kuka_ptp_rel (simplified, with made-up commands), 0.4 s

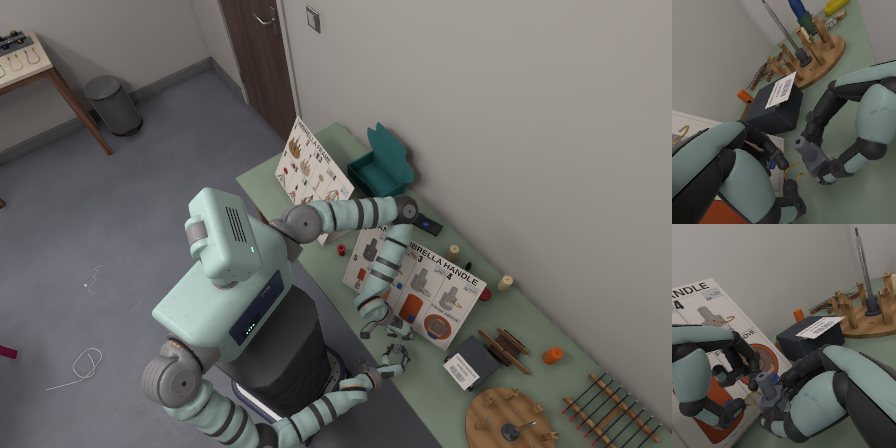R joints 42 10 -69 71 -133 4 -113, 400 195 83, -27 89 -36, 96 29 -1, 21, tips 12 22 104, 17 54 105, 3 55 105. L joints 59 63 -95 128 41 -93 149, 390 227 88, 7 -5 -100, -93 -35 -5, 7, tips 14 -25 90, 16 -51 93, 5 -38 54. Torso joints 300. Base. Camera 494 -172 1382, -33 42 -84, 83 55 -5

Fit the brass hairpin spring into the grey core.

R: GRIP(6.0)
L: PTP_REL {A1 -1.21, A2 -1.34, A3 0.67, A4 -0.14, A5 -0.31, A6 -3.51, A7 3.39}
L: GRIP(0.0)
